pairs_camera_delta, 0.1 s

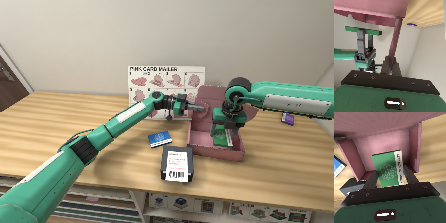R 227 96 570, 0 78 63, 98 11 -14, 72. L 155 -20 624, 98 16 -14, 21 -66 72, 8. Base. Camera 554, 0 -77 -64

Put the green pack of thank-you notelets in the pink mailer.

R: position x=-18 y=+2 z=+40 rotation rx=+0.4 ry=-0.4 rz=-0.3 grip=-9 | L: position x=+0 y=+4 z=+4 rotation rx=+0.2 ry=-0.7 rz=+0.9 grip=-8 | base forward=+0 left=+0 turn_left=+0.0
